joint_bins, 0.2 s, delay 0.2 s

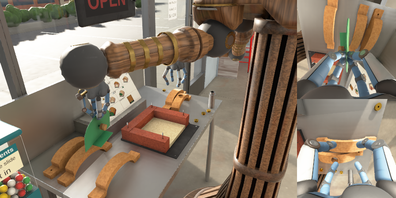R joints 85 55 -93 119 57 -103 166, 524 -422 159, 0 0 -100, -71 -71 0, 91, tips 0 -55 178, 56 0 179, 0 55 179, -55 0 178. L joints 70 91 -101 122 84 -80 -71, 561 350 267, 0 0 -100, 55 84 0, 3, tips 0 13 177, 10 0 179, 0 -10 179, -11 2 178. Torso joints 451. Base. Camera -125 1025 787, 47 -77 -43, -86 -50 -4

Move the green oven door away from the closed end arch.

128 129 129 129 129 127 129 118 128 128 128 128 128 128 128 128 128 128 128 128 126 122 118 124 119 133 116 0 128 128 128 128 128 128 128 128 128 128 128 128 125 128 128 128
